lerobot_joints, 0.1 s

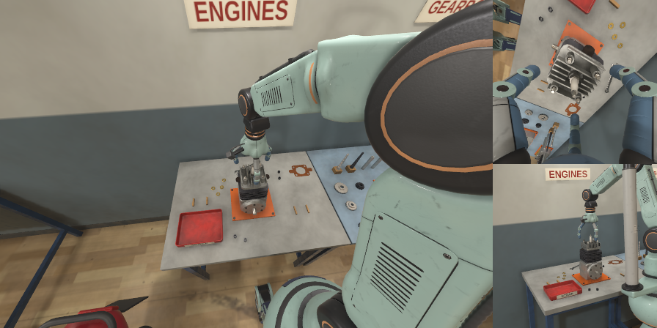R joints -16 11 106 -2 57 18, 420 121 280, 0 0 -100, 100 -2 0, 117, tips 0 -66 147, 58 33 147, -58 33 147. Torso joints 296. Base. Head -8 50. Camera 47 199 744, 64 -9 -77, -14 -99 0
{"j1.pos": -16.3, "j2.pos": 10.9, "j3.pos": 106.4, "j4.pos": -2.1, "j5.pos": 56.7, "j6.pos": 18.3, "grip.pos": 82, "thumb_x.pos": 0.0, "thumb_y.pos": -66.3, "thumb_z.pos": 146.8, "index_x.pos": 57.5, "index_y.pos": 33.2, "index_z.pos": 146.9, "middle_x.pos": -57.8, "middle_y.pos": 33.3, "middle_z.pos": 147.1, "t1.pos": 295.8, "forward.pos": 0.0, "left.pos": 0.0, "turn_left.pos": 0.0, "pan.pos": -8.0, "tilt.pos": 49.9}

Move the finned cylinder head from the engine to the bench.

{"j1.pos": -16.2, "j2.pos": 13.0, "j3.pos": 108.7, "j4.pos": -2.2, "j5.pos": 52.2, "j6.pos": 18.4, "grip.pos": 74, "thumb_x.pos": 0.0, "thumb_y.pos": -59.3, "thumb_z.pos": 147.8, "index_x.pos": 49.5, "index_y.pos": 28.2, "index_z.pos": 147.9, "middle_x.pos": -49.8, "middle_y.pos": 28.3, "middle_z.pos": 148.1, "t1.pos": 295.8, "forward.pos": 0.2, "left.pos": -0.1, "turn_left.pos": 0.0, "pan.pos": -8.0, "tilt.pos": 49.9}
